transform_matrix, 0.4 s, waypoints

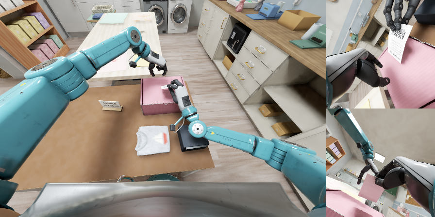R 516 -34 1006, 85 43 -30, 32 4 95, 0, tips 15 43 123, 21 53 126, 4 55 125. L 641 24 986, 21 1 -98, -9 100 -1, 24, tips 15 -19 125, 15 -74 126, 6 -44 74. Base. Head 0 54. Camera 137 0 1364, 58 0 -81, 0 -100 0
right matrix: -0.419 0.317 0.851 0.516 0.902 0.038 0.430 -0.034 0.103 0.948 -0.302 1.006; gripper: 0.000; thumb: 0.015 0.043 0.123; index: 0.021 0.053 0.126; middle: 0.004 0.055 0.125
left matrix: -0.974 -0.095 0.207 0.641 -0.094 0.995 0.014 0.024 -0.208 -0.006 -0.978 0.986; gripper: 0.024; thumb: 0.015 -0.019 0.125; index: 0.015 -0.074 0.126; middle: 0.006 -0.044 0.074
base: 0.000 0.000 0.000
head: -0.001 0.949

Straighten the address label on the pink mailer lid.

right matrix: -0.414 0.353 0.839 0.555 0.903 0.041 0.429 -0.018 0.117 0.935 -0.336 0.997; thumb: 0.016 0.052 0.120; index: 0.020 0.044 0.122; middle: 0.004 0.052 0.124
